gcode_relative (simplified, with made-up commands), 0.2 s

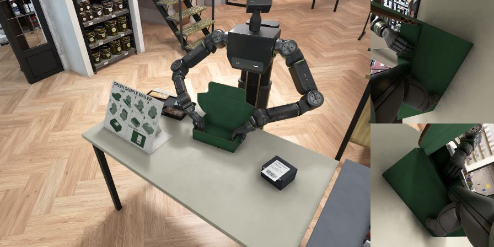R 501 -140 28, 31 7 -95, -2 100 7, 9, tips 10 33 102, 17 54 104, 3 54 106, -10 54 102, -23 53 92. L 500 107 20, 49 4 -87, 0 100 5, 4, tips 11 -33 103, 18 -49 104, 4 -49 104, -11 -49 102, -23 -53 91. Base. Camera 1547 427 1023, -67 -41 -62, -50 87 -5

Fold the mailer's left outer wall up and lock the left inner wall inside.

T1 G91 G1 X0.3 Y1.2 Z-1.0 A-3.9 B-0.1 C-0.2 S10.0
T1 M100 (thumb) -2.3 -12.5 5.1
T1 M100 (index) 0.9 7.4 2.1
T1 M100 (middle) -0.2 5.4 1.7
T1 M100 (ring) -0.1 4.2 0.6
T1 M100 (little) -0.5 2.6 0.1
T2 G91 G1 X0.0 Y0.0 Z0.0 A0.0 B0.0 C0.0 S0.0
